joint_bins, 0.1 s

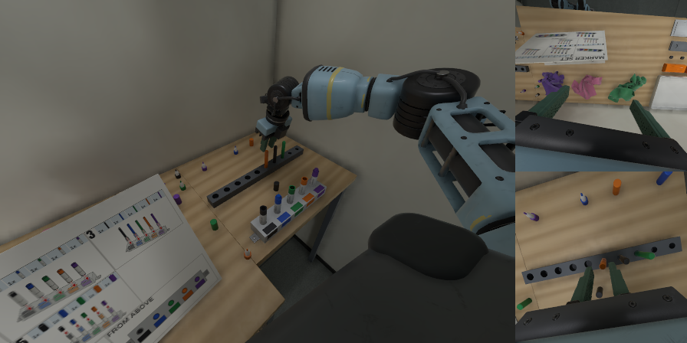R joints 127 46 -112 73 -83 64 17, 652 -363 131, 26 5 -96, 17 -99 0, 28. L joints 4 141 41 73 134 -107 19, 464 374 490, 0 0 -100, 0 100 0, 110. Torso joints 412. Base. Head -31 42. Camera 182 -43 525, 63 -38 -67, -51 -86 0

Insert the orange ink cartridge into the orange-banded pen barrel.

127 127 128 126 128 128 126 65 128 128 128 128 128 128 128 255 128 128 128 128 128 128
